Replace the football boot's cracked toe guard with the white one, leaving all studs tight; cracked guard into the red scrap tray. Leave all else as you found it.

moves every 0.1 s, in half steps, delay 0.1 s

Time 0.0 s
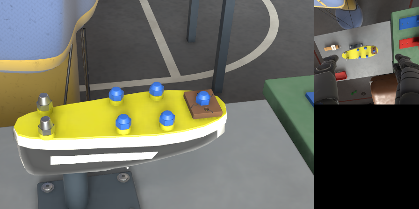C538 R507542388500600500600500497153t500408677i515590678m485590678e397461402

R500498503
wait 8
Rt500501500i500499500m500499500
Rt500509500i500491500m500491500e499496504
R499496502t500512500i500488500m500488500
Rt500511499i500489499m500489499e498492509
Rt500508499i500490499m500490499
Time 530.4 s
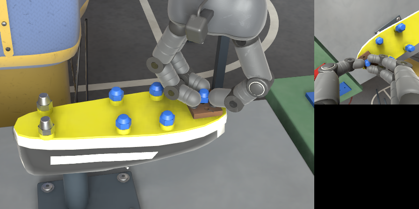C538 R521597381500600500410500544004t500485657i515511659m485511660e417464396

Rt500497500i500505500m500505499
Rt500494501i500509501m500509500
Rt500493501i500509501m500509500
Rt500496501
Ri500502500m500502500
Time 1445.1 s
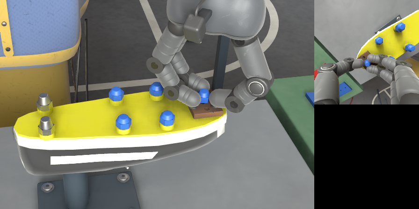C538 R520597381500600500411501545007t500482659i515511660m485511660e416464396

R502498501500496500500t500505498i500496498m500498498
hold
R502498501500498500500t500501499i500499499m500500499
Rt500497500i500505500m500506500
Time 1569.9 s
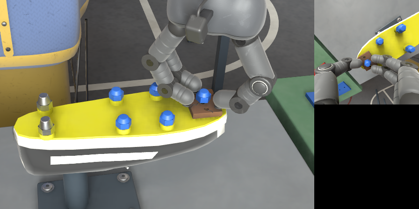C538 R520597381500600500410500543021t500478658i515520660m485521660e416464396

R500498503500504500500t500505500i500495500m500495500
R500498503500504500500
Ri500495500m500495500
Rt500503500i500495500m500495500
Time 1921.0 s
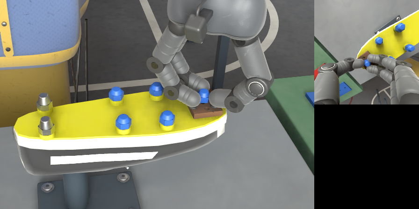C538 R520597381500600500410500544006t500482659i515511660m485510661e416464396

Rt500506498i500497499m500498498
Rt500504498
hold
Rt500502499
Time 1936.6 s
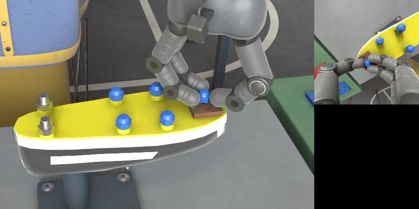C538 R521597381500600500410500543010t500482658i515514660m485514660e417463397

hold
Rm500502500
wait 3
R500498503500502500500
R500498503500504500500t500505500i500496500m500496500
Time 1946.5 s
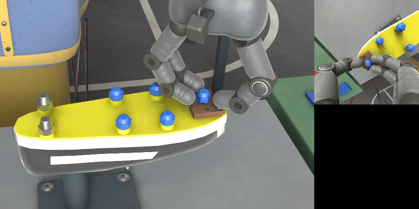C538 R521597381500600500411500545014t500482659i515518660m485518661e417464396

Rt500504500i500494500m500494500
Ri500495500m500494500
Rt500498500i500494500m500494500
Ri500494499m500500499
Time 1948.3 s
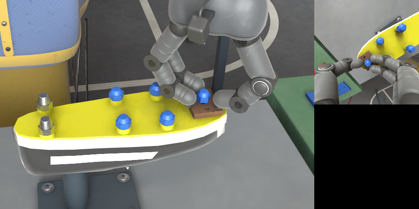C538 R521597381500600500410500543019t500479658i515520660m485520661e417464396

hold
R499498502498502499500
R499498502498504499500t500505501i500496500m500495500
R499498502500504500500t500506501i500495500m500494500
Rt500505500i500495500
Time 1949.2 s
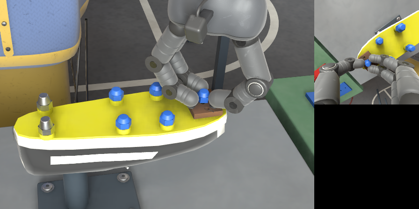C538 R521597381500600500411500545007t500485659i515514660m485513661e417464396

Ri500495500m500494499
Rt500503499i500499499m500498499
R502498501500498500500t500505498i500499498m500498498
Rt500506497i500498497m500496497
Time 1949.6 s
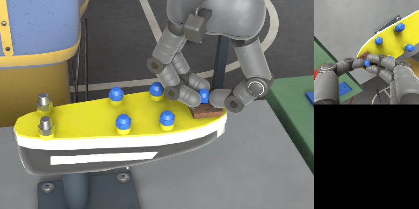C538 R520597381500600500410500544005t500483659i515510660m485510661e416464396

R502498501500496500500t500504498i500498499m500497498
Rt500501500i500499500m500499500
Rt500498501i500501501m500501501
Rt500496500i500502500m500502500
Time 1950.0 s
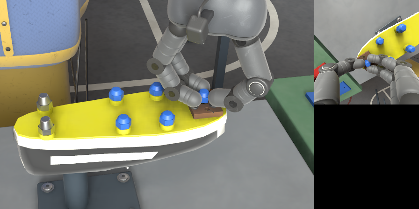C538 R521597381500600500409500543004t500484659i515511660m485511661e417464396

Rt500495500i500503500m500503500
Rt500495500i500505500m500504500
Rt500495500i500510500m500510499
Rt500498500m500510499
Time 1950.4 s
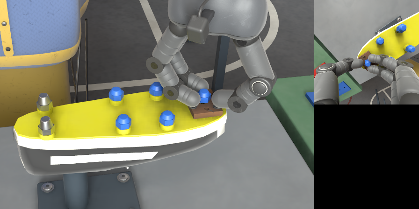C538 R521597381500600500410500543014t500479659i515515660m485515661e417464396

Ri500504500m500507499
Rm500501500
hold
Rm500498500
R499498502500504500500
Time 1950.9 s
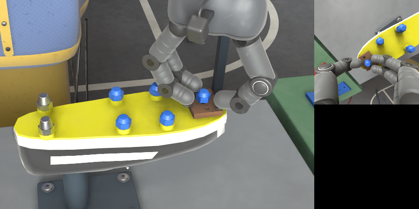C538 R521597381500600500410500543022t500477659i515521660m485522660e417464396

R498498503500506500500t500505500i500496500m500496500
Ri500495500m500495500
Ri500495500m500495500
Rt500503500i500495500m500495500
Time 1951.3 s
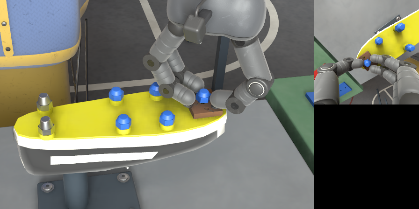C538 R520597381500600500411500545013t500482659i515517660m485518660e416464396

Rt500503500i500495500m500495500
Rt500504500i500495500m500495500
Rt500498500i500495500m500495500
Ri500495500m500495500
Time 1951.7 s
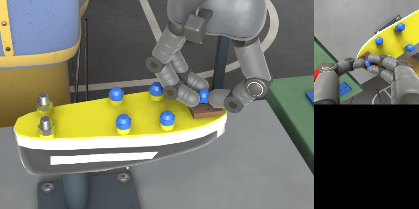C538 R520597381500600500411500545006t500484659i515511661m485512660e416464396

Rt500498499i500500499m500495499
R502498501500498500500t500504499i500499499m500499499
R502498501500496500500t500506498i500498498m500499498
Rt500506498i500497498m500498498
R499498502500498500500t500502499i500500499m500500499
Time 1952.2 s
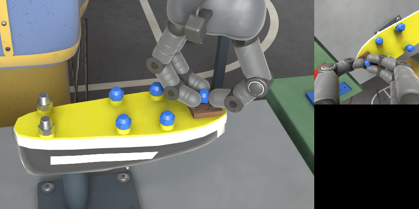C538 R520597381500600500410500543004t500484659i515510660m485511660e416464396

Rt500497500i500506500m500505500
Rt500494500i500510500m500509500
Rt500494500i500510500m500509500
Ri500506500
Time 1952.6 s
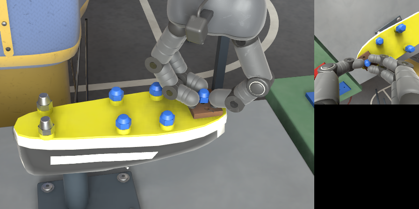C538 R520597381500600500410500543011t500482659i515515660m485515660e416464396

Ri500502500
hold
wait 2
R503498502500502500500
R503498502500504500500t500505500i500496500m500496500
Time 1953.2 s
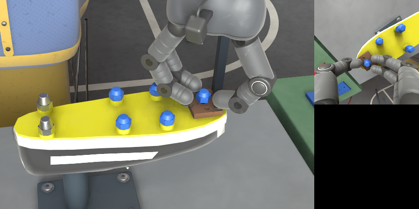C538 R520597381500600500410500543021t500478659i515521660m485521660e416464396

R502498501498504499500t500506500i500495500m500495500
Rm500495500
Rt500504500i500495500m500495500
Rt500503500i500495500m500495500
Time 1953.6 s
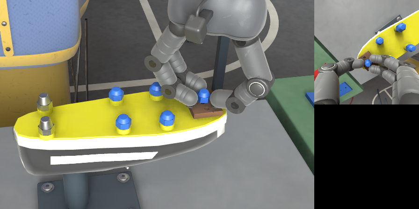C538 R521597380501600500411501545011t500483659i515516660m485516660e416464395

Rt500503500i500495500m500495500
Rt500498500i500495500m500495500
Ri500501500m500495500
R500498503i500501500m500494500
R502498501500498500500t500503499i500498499m500499499
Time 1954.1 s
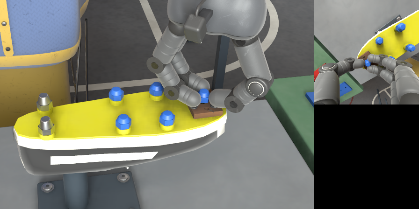C538 R521597381501600500411501545006t500483659i515512660m485512661e416464395

R502498501500496500500t500505498i500496499m500498498
Rt500505498i500496498m500498497
R502498501499498502500t500501499i500499499m500500498
Rt500496500i500505500m500505499
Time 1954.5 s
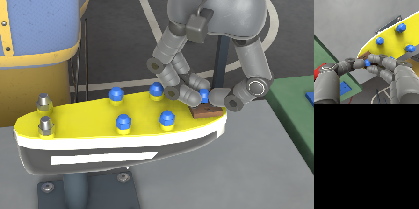C538 R521597381501600500410501543004t500485658i515512660m485511661e416464396

Rt500493501i500508500m500509500
Ri500508500m500508500
R498498503t500496500i500506500m500506500
Ri500503500
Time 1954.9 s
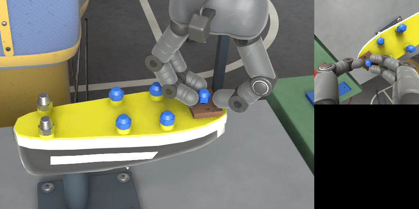C538 R521597380500600499410500543016t500480659i515518660m485519660e417464396

Ri500501500m500501500
hold
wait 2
R499498502500504500500
R499498502500508500500t500504500i500496500m500496500
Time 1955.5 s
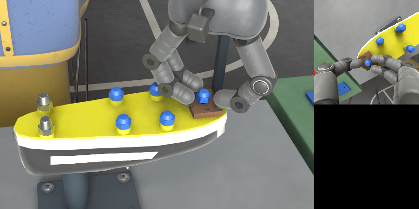C538 R521597381500600499410500543021t500478658i515521660m485521660e417464396

Rt500505500i500495500m500495500
Rt500505500i500495500m500495500
Rt500503500i500495500m500495500
Rt500503500i500495500m500495500
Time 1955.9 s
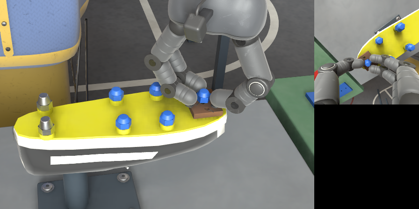C538 R521597381500600499411500546010t500483658i515516660m485516660e417464396

Rt500503500i500495500m500495500
Rt500504500i500495500m500495500
Rt500498500i500499500m500495500
Ri500501500m500494500
R500500503500496500500t500502499i500498499m500499499
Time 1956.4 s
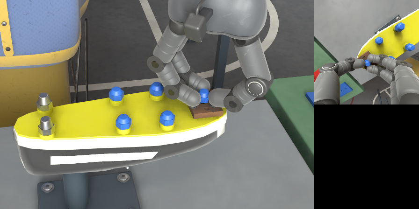C538 R521597381500600499411500546006t500483659i515512661m485511661e417464396

R502500501500494500500t500505498i500496498m500498498
Rm500498497
R500498503500498500500t500502499i500499499m500500499
Rt500496500i500505500m500505500
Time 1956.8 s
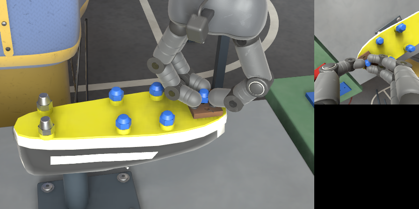C538 R521597381500600499410500543004t500485658i515511660m485511660e417464396

Rt500493500i500509500m500509500
R499498502t500493500i500509500m500509500
hold
Rt500499500i500502500
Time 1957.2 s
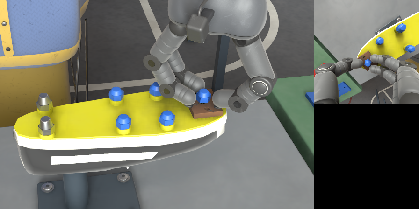C538 R521597381500600500410500543019t500478658i515519660m485519660e417464396

hold
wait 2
R500498503500504500500
R500498503500506500500t500505500i500496500m500496500e501502498
R499498502500506500500t500506500i500495500m500495500e500502500
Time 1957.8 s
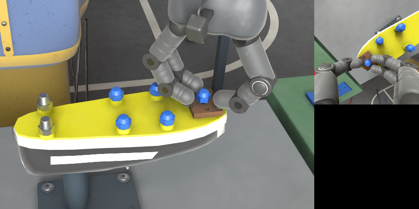C538 R521597381500600500410500545020t500478658i515521660m485521660e417464396

Ri500495500m500495500
Rt500503500i500495500m500495500
Rt500498500i500495500m500495500
R500498503i500495500m500495500
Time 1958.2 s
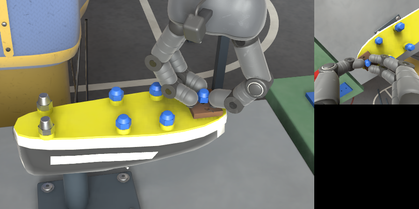C538 R521597381500600500411500546008t500483659i515514660m485514660e417464396

Ri500495500m500495500
Ri500499500m500494500
Rt500501500i500499499m500499499
Rt500503499i500498498m500499498
R502498501500496500500t500505498i500497498m500498497
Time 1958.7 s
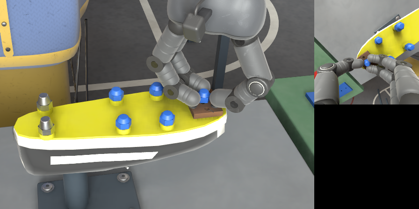C538 R520597381500600500411500546006t500482658i515511660m485511660e417464396

Ri500496498m500496498
R502496501500496500500
R500496503500496500500t500502499i500497499m500498499
R500498503500496500500t500499500i500499500m500500499
